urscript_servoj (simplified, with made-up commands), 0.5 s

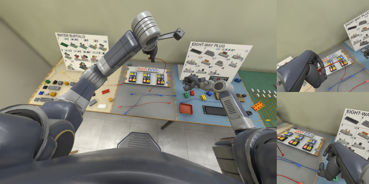R joints 80 49 -87 86 75 -50 5, 510 -280 145, -1 50 -87, 100 0 -1, 12, tips 17 28 106, 18 66 108, 6 43 75, -10 40 66, -21 39 60. L joints 2 67 -49 95 29 -107 62, 507 -35 375, 0 -16 -99, -100 -2 0, 0, tips 18 -36 107, 19 -52 108, 7 -45 63, -10 -43 56, -22 -42 51. Torso joints 650. Base. Camera 100 5 731, 49 5 -87, 9 -100 0
right: servoj([1.4040, 0.8507, -1.5260, 1.5014, 1.3157, -0.8797, 0.0907])
right: rq_move(223)
right: set_thumb([0.017, 0.028, 0.106])
right: set_index([0.018, 0.066, 0.108])
right: set_middle([0.006, 0.043, 0.075])
right: set_ring([-0.010, 0.040, 0.066])
right: set_little([-0.021, 0.039, 0.060])
left: servoj([0.0362, 1.1744, -0.8568, 1.6649, 0.5086, -1.8735, 1.0810])
left: rq_move(255)
left: set_thumb([0.018, -0.036, 0.107])
left: set_index([0.019, -0.052, 0.108])
left: set_middle([0.007, -0.045, 0.063])
left: set_ring([-0.010, -0.043, 0.056])
left: set_little([-0.022, -0.042, 0.051])
set_torso([0.650])
set_base([0.000, 0.000, 0.0000])

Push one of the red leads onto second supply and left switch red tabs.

right: servoj([1.4047, 0.8234, -1.5352, 1.4710, 1.3108, -0.8601, 0.0549])
right: rq_move(222)
right: set_thumb([0.017, 0.027, 0.106])
right: set_middle([0.007, 0.044, 0.074])
right: set_ring([-0.010, 0.041, 0.066])
left: servoj([-0.0176, 1.2678, -0.7916, 1.6081, 0.5541, -1.9192, 1.0643])
left: rq_move(254)
left: set_thumb([0.018, -0.041, 0.105])
left: set_index([0.020, -0.045, 0.104])
left: set_middle([0.007, -0.044, 0.063])
left: set_little([-0.021, -0.041, 0.052])
